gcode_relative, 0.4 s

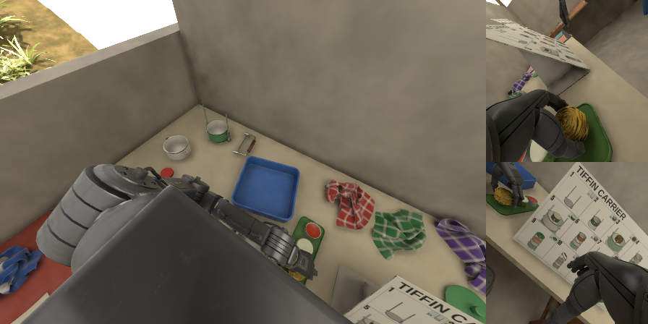R 59 -401 916, 0 0 -100, 100 0 0, 81, tips 13 -10 103, 18 89 104, 3 90 105, -11 90 102, -24 88 86. L 223 -93 842, 1 0 -100, -24 97 0, 56, tips 13 -8 104, 19 -80 106, 5 -73 105, -8 -35 48, -18 -35 44. Base. Head 35 55. Camera 110 39 1475, 47 33 -82, 57 -82 0

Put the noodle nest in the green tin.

T2 G91 G1 X-0.3 Y1.4 Z19.9 A0.0 B0.0 C0.0 S41.6
